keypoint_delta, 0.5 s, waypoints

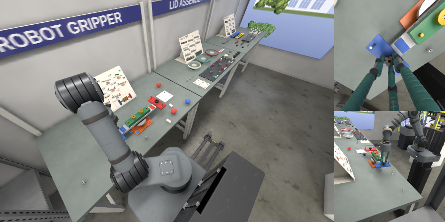R -332 673 382, 0 100 0, 67 0 74, 29. Base. Camera 793, 0 77 64, 100 0 0

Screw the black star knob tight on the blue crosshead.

R501500500491500489510500510 B500500500
